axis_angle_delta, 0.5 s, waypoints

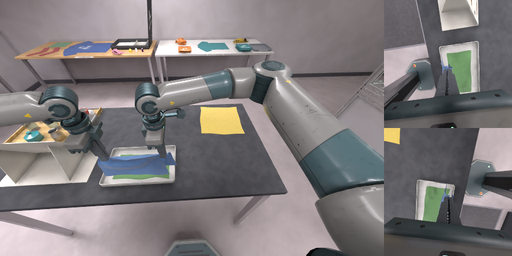R 464 98 200, 0 0 -100, -100 -1 0, 3. L 462 327 199, 0 0 -100, 100 1 0, 3. Base. Camera 137 -1 678, 70 -4 -71, -5 -100 0

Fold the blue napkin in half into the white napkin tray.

right position: -1.1 3.1 -2.8; rotation: 0.59 -0.58 -0.56 0.8; gripper: 0.4
left position: -1.0 3.1 -2.8; rotation: 0.99 0.13 0.07 0.3; gripper: 0.4
base: -0.1 0.0 0.0
